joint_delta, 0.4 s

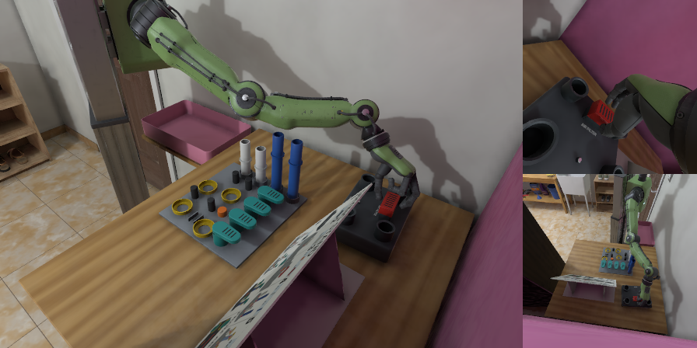R joints 42 50 42 -61 25, 490 -737 111, -21 -26 -94, 53 -84 12, 43, tips 15 17 124, 24 76 126, 6 76 126, -10 40 65. Torso joints 692. Base. Camera -63 -1158 662, 33 72 -61, 91 -41 0

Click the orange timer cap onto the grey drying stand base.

R513510535450486492t501504500i500497499m500497499r500500501 B500500500
